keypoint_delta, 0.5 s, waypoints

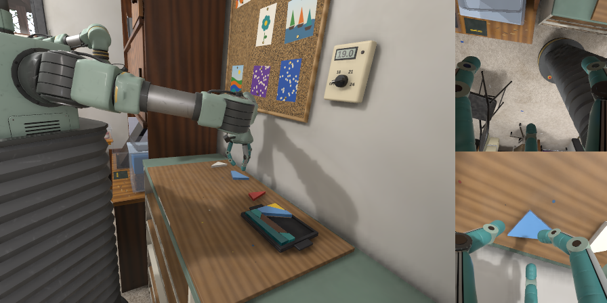R 69 295 825, 0 100 0, -32 0 95, 64, tips 0 -49 147, 17 9 147, -46 26 147. L -543 78 980, 0 100 0, 91 0 -41, 142, tips 0 82 147, 71 -41 147, -71 -41 147. Base. Camera 374, 2 29 96, 100 -8 0

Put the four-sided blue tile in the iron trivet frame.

R500513500499501505502501495t500512500i515508500m511494500 L500500500500500501500500501 B500500500
